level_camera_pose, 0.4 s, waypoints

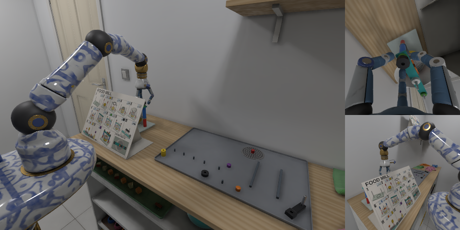R -178 321 989, 0 100 0, -100 0 2, 43, tips 0 -29 147, 26 15 147, -26 15 147. Base. Camera 504, 0 38 92, 100 0 0
R456580497500600500400500502043t500500500i500500500m500500500 B500500500

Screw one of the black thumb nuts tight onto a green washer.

R455580497500600500416500446031t500507500i494496500m504498500
